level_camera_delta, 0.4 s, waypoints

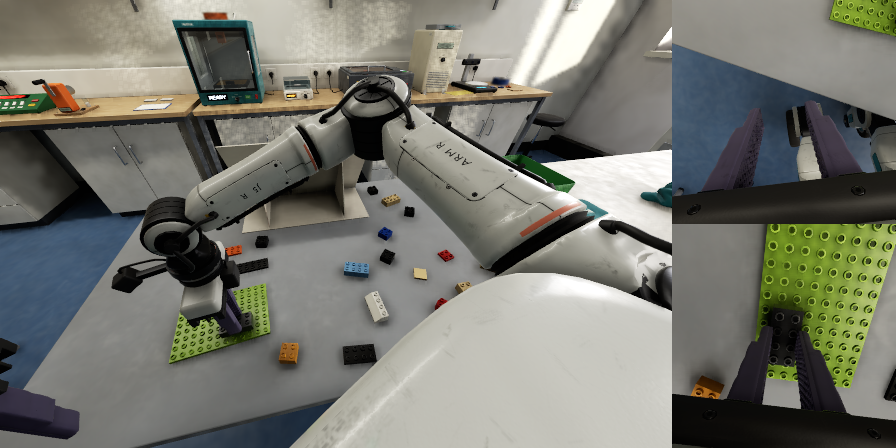R -210 451 217, 0 100 0, -31 0 95, 25. L -330 338 25, 0 100 0, 78 0 63, 45. Base. Head -39 41. Camera 491, 0 66 75, 100 0 0

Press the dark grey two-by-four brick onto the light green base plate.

R500523500500500500475 L499501501500500500500 B500500500
